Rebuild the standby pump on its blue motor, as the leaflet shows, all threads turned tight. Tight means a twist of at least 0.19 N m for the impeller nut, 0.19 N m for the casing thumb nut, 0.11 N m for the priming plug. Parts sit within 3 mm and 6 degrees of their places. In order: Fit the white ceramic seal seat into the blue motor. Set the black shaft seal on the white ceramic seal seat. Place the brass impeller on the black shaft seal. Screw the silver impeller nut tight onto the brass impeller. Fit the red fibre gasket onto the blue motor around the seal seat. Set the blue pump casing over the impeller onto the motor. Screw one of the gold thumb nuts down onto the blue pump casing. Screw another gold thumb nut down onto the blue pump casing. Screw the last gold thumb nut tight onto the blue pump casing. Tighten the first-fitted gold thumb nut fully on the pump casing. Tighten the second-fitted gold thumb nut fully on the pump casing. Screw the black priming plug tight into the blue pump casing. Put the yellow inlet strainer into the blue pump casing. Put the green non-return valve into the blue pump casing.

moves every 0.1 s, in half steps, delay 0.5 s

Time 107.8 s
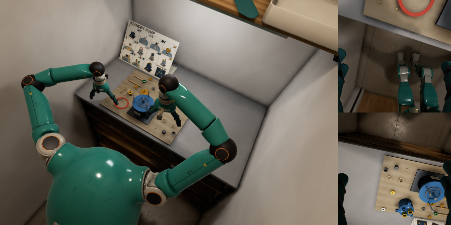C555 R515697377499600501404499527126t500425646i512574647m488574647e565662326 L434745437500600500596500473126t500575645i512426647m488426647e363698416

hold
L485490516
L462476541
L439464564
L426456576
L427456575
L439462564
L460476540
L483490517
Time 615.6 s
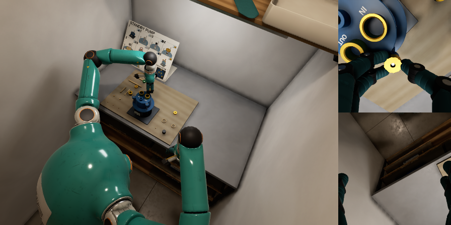C555 R532697323500600501451499587126t500425646i512574647m488574647e532662252 L497742459500600500507500600014t500516645i512484646m488486646e423695462

L500500500502622501500
L500498500501622498500
L500498500501622498500e496498499
L500500500500622500500
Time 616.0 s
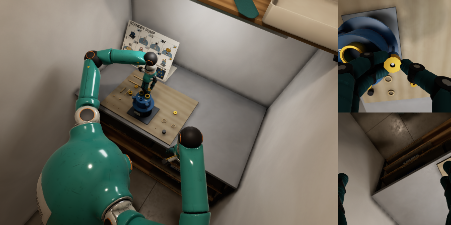C555 R532697323500600501451499587126t500425646i512574647m488574647e531662252 L497742459500600500575500566014t500515645i512484646m488485647e423695462

L500498500500622500500
L499500502500622500500
L499500502501620498500
L499498502501622498500e498496499
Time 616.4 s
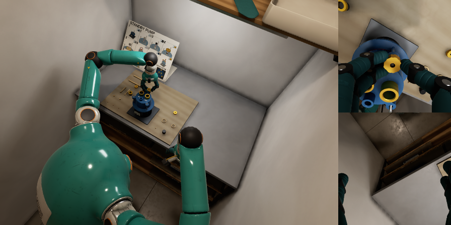C555 R532697323500600501451499587126t500425646i512574647m488574647e532662252 L497742458500600500596500472014t500515645i512484646m488485647e423696462

L500498503500622500500
L500498503500622500500
L500500503500622500500
L502500501500622500500
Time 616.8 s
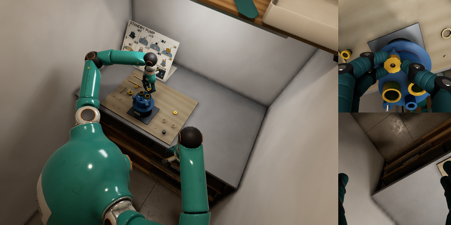C555 R532697323500600501451499587126t500425646i512574647m488574647e532662253 L497742458500600500538500408014t500515645i512484646m488485647e423697463

L502498501500622500500
L502498501500622500500e498496499
L502498501500614500500
L502498501500572500500
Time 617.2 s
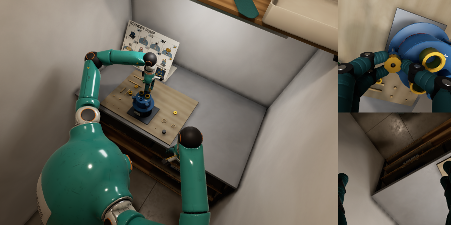C555 R532697323500600501451499587126t500425646i512574647m488574647e532662253 L496742458500600500451500413014t500516645i512484646m488486647e423697463

hold
hold
hold
Lt500494498i500504499m500505498
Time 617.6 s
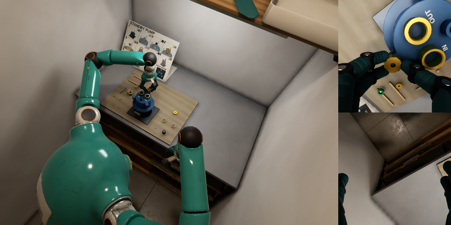C555 R532697323500600501451499587126t500425646i512574647m488574647e532662253 L496742459500600500402500481014t500516645i512484646m488486647e423697463

Lt500499500i500501500m500501500
Lt500501500i500498500m500498500
Lt500502500i500497500m500497500
Lt500503500i500496500m500496500
Lt500504499i500495500m500494500
Lt500504499i500498500
Li500499500m500497500
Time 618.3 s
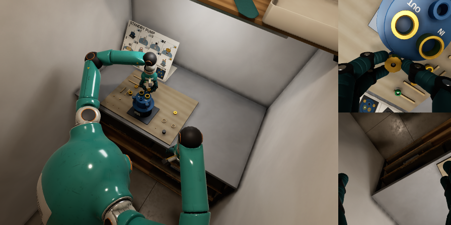C555 R532697323500600501451499587126t500425646i512574647m488574647e532662253 L496742459500600500400500493016t500518646i512483647m488485647e423698463

Lt500501500
hold
L500500500500476500500
L501496498500430500500
